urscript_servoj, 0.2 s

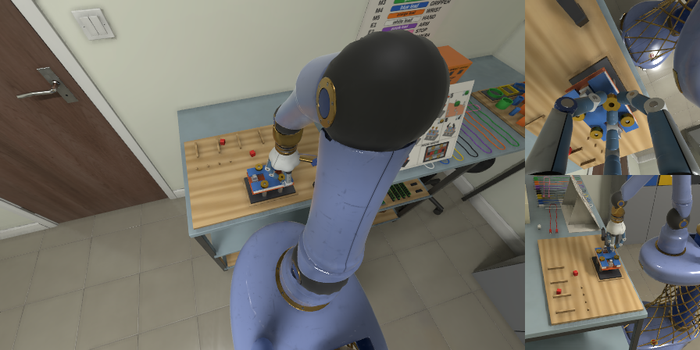R joints -2 6 -8 136 0 38 -126, 357 -32 124, -1 -1 -100, -50 87 -1, 19, tips 0 -18 146, 14 8 146, -16 9 146. Torso joints 517. Base. Head -15 57. Camera 8 133 728, 52 -14 -84, -27 -96 0
servoj([-0.0381, 0.1088, -0.1407, 2.3711, 0.0045, 0.6704, -2.1951])
rq_move(221)
set_thumb([0.000, -0.018, 0.146])
set_index([0.014, 0.008, 0.146])
set_middle([-0.016, 0.009, 0.146])
set_torso([0.517])
set_base([0.000, 0.000, 0.0000])
set_head([-0.2694, 0.9988])

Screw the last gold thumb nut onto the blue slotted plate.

servoj([-0.0363, 0.1274, -0.1390, 2.3790, 0.0090, 0.6427, -2.1978])
rq_move(248)
set_thumb([0.000, -0.005, 0.140])
set_index([-0.001, -0.001, 0.138])
set_middle([-0.001, -0.001, 0.138])
set_base([0.000, 0.000, 0.0001])
